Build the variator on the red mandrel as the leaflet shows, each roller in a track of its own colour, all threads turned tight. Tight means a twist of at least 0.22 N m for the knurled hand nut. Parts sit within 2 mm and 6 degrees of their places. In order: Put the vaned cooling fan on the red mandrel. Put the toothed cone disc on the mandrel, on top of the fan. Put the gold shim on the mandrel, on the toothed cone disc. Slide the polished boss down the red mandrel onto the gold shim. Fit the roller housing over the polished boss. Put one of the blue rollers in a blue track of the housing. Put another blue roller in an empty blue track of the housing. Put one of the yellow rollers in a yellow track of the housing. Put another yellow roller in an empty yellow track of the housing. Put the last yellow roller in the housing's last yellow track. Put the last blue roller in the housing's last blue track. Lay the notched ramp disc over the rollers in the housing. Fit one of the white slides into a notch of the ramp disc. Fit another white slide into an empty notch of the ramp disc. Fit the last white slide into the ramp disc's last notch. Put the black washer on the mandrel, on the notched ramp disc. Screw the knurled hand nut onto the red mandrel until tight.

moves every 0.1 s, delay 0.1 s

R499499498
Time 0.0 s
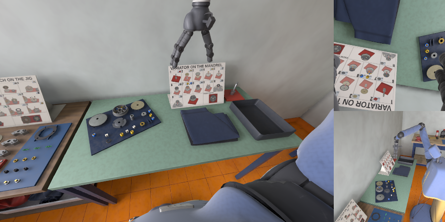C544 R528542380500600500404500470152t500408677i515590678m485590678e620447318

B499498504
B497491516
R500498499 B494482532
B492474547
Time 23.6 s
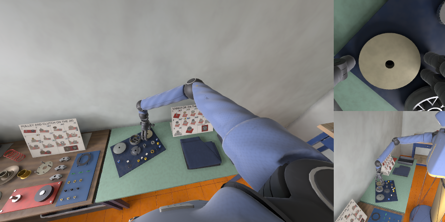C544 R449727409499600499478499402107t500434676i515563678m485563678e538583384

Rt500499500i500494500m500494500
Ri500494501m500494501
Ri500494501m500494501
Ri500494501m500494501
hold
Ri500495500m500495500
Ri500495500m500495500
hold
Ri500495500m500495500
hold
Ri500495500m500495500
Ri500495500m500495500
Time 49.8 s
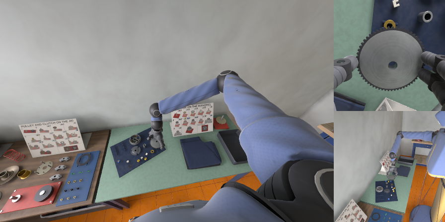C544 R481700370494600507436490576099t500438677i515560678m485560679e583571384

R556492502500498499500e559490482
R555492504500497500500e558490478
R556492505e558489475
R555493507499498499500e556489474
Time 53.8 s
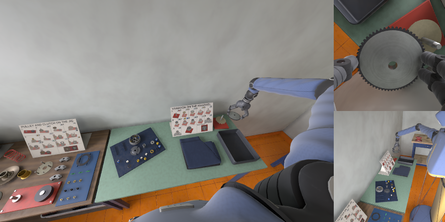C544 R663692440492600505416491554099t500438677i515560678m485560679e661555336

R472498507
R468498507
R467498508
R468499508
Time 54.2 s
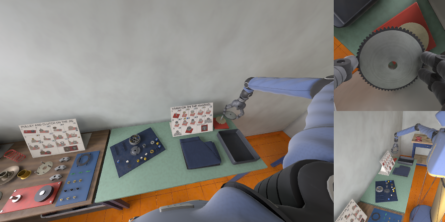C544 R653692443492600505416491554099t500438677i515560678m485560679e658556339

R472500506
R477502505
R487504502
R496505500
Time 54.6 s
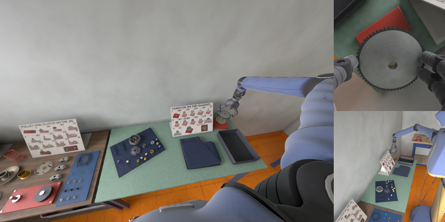C544 R642694446493600505416491554099t500438677i515560678m485560679e655557343

R500504498
R500503498
R499506498
R499510499
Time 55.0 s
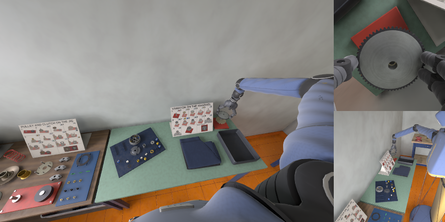C544 R641697446492600505416491554099t500438677i515560678m485560679e654558344

R499513499e489509511
R499514498
R499515498
R500515498
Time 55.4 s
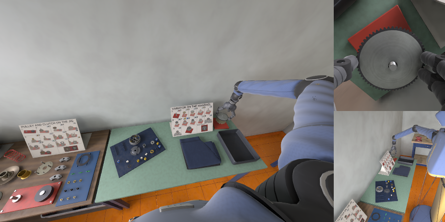C544 R641703447492600504416491554099t500438677i515560678m485560679e652561346

R499514499
R499514498
R499512498
R500509498
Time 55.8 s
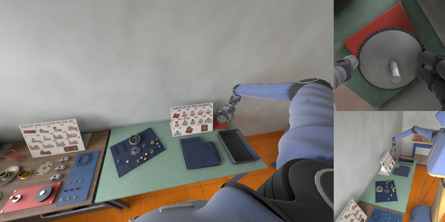C544 R641711447492600504416491554099t500438677i515560678m485560679e649565348

R500503498
R500499498
hold
hold
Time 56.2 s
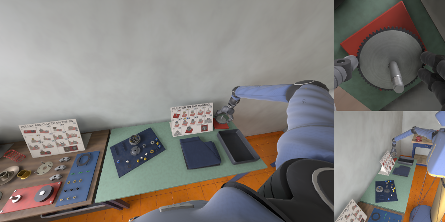C544 R641714446492600505416491554099t500438677i515560678m485560679e649567348

hold
hold
R499496498
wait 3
R500498498t500513500i500490500m500491500
Rt500501503i500500502m500501502
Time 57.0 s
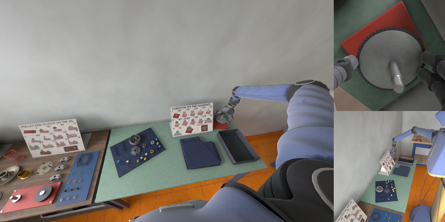C544 R641714446492600505416491554099t500438677i515560678m485560679e649567348

Rt500486503i500510502m500513502
Rt500476501i500526501m500527500
Rt500473498i500529498m500523499
Rt500485497
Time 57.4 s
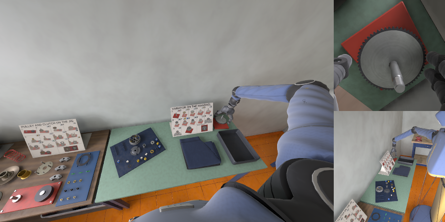C544 R641714446492600505416491554134t500421680i515576681m485578681e649567348

R499498499t500492498m500508498
Rt500495498
Rm500505499
R499491498t500508500i500492500m500492500
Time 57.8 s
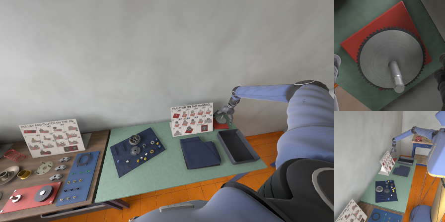C544 R641714446492600505416491554152t500408677i515590678m485589678e649567348

R499481498t500513500i500488500m500488500
R499468498t500512500i500488500
R499458499t500509499i500489499m500491499e505483498
R498455492499499500500t500507500i500489500m500490500e508480492
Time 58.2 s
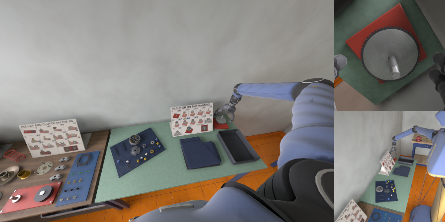C544 R641705446492600505416491554135t500420677i515578678m485578679e651563346

R497458480499497500500t500507500i500489500m500489500e516482484
R496471465500495500500t500506500i500488500m500489500e524487474
R495485451500494499500t500507500i500488500m500489500
R495495443499493499500t500507500i500488500m500489500
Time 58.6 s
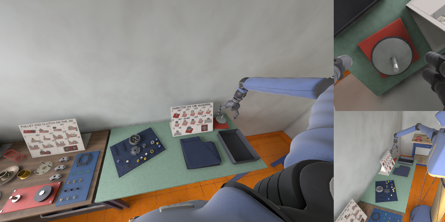C544 R640691436493600505413491549114t500429677i515564678m485565678e661555336

R494499440499492500500t500508500i500488500m500489500
R491499442499491500500t500508500i500488500m500489500
R486499443499491500500t500509499i500488495m500488498
R477499446499491500500t500509500i500488490m500488493
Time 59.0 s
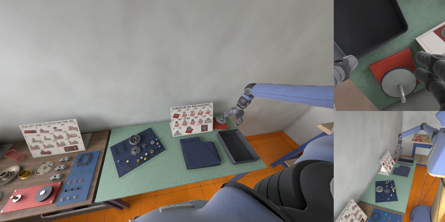C544 R637691413494600504408493539091t500438677i515550678m485552678e673554319

R468499451500490499500t500510500i500487483m500488488
R459500458500490499500t500509500i500489486m500487484
R453501465499490500500t500511494i500490491m500489488
R448500474499491500500t500512489i500497497m500490493
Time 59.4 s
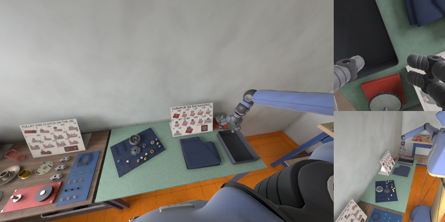C543 R624691394495600504404494526063t500449677i515533661m485535664e679555309

R445500482499491500500t500512485i500495500m500498498e489499523
R442500486499492500500t500512487i500497500m500496500e485498530
R443499489500492500500t500510492m500498500e481499533
R443500489500492500500t500508497
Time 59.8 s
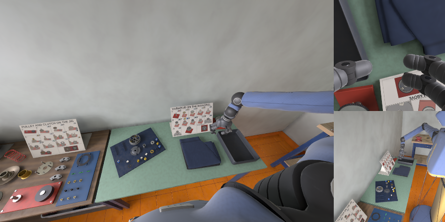C544 R601692387496600503401495514042t500465661i515528660m485529660e675554317

R442499490500492500500t500496504i500498499m500498499
R441500489500492500500t500494503i500499500m500499500
R442499490500492499500t500502499e471501540
R441500489499492499500e467502542
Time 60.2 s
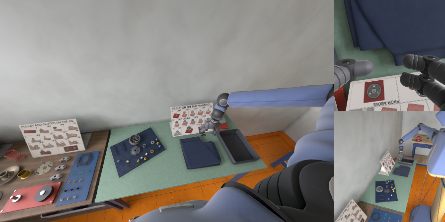C544 R578692382496600503400496502041t500464662i515527660m485527660e666555331

R441500491500492500500e463502541
R441500490500492500500e462502540
R443500490500492500500
R441500489500492500500
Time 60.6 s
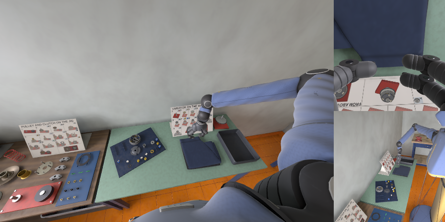C544 R554693378497600502400497491034t500470659i515527660m485527660e650555349

R442501489500492500500e455506536
R442503490500492500500e452506535
R442506490499492499500e448507535
R443509489499491499500e446513531
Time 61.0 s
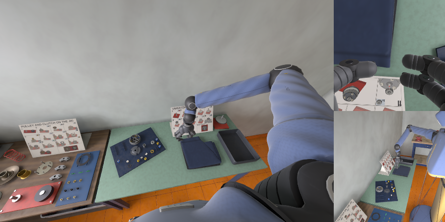C544 R530694374498600502402498479034t500471659i515527660m485527660e630557365

R444512490500492500500e447515526
R445515490500492500500e447514524
R446518490500492500500
R447520490500492500500
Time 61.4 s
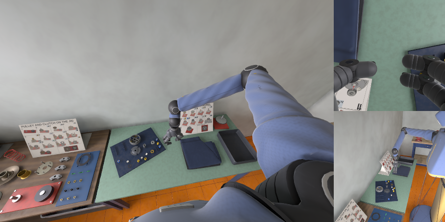C544 R508700370499600500405499468034t500471659i515527660m485527660e606562378

R448522491500492500500
R450526491500492500500e446523510
R449527490501492500500e445522508
R451527491501492500500e447522505
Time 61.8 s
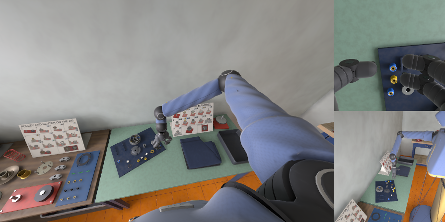C544 R486711367500600500410500457034t500471659i515527660m485527660e582571384

R453526491500492500500e450523502
R462521493500494500500e461518500
R471515494501495500500
R483508496501497501500
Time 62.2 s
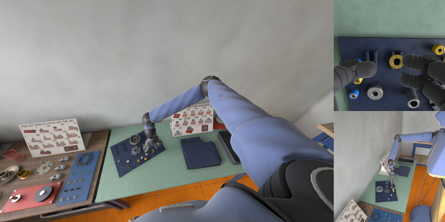C544 R469721364501600499415500448034t500471659i515527660m485527660e561580385

R492503497
hold
R500499499500500500500
hold
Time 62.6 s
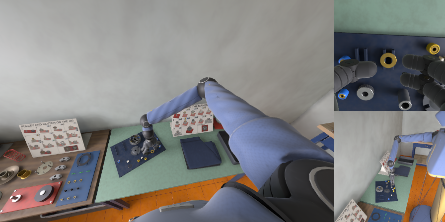C544 R466723363500600500416500446034t500471659i515527660m485527660e556582385

hold
hold
hold
R500499500
hold
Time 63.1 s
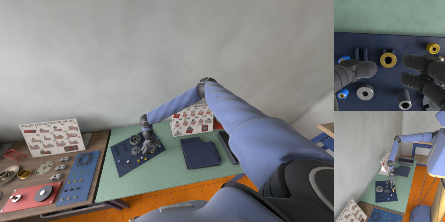C544 R466723363500600500416500446034t500471659i515527660m485527660e556582385

hold
hold
R499508499
R500516499
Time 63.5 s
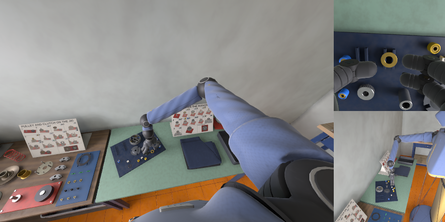C544 R466723363500600500416500446034t500471659i515527660m485527660e556582385

R500518498
R500514499
R500507499
R500502499
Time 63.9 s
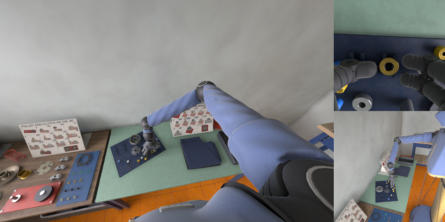C544 R466730363500600500416500446034t500471659i515527660m485527660e556587384

Rm500501500
hold
Rt500504500i500496500m500496500
Rt500505500i500495500
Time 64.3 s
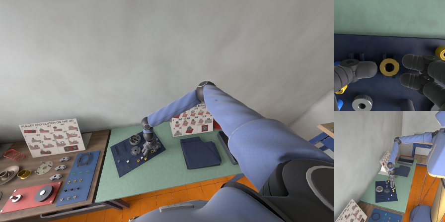C544 R466731364500600500416500446034t500471658i515527660m485527660e556587384

Ri500495500m500495500
R500500498t500503500i500495500m500495500
Rt500503500i500495500
Ri500495500m500496500
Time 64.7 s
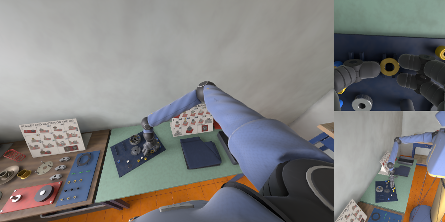C544 R466731364500600500416500446023t500476659i515521660m485522660e556587384

Rt500503500i500495500m500496501
Rt500499500i500499500m500496501
Rm500496501
Rt500501499i500499499m500500499
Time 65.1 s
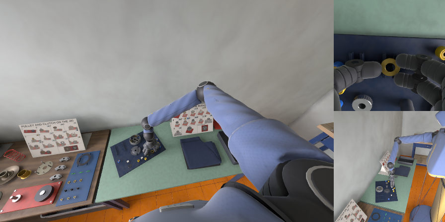C544 R466731364500600500416500446018t500477659i515518660m485518660e556587384

Rt500504499i500498499m500499499
Ri500497499
R500499498m500498499
R499492498t500503499
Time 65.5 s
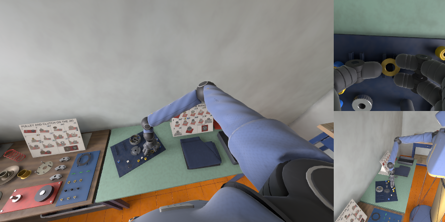C544 R466731364500600500416500446017t500478658i515518660m485518660e556587384

R499485498e500490503
R499479499t500502499i500497499m500498499e502485504
R500478499
R500485499
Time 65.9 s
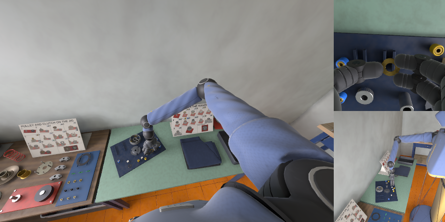C544 R466724363500600500416500446014t500480658i515516659m485517659e556583385

Rm500498500
hold
hold
hold
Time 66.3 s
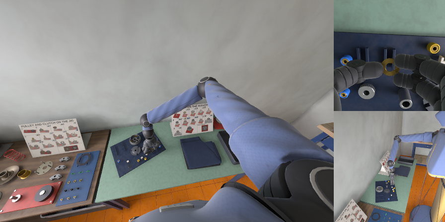C544 R466722363500600500416500446014t500480658i515516659m485516660e557581385

R503490500
R510480501
R525476503500501500500
R540478505500502500500e543481500
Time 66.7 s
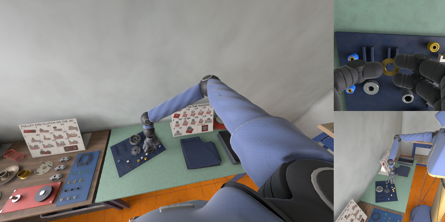C544 R469717364500600500416500446014t500480658i515516659m485516660e560579386

R548477506500502500500e551478498
R550476507500502500500e553478495
R551477507
R551477508499502499500
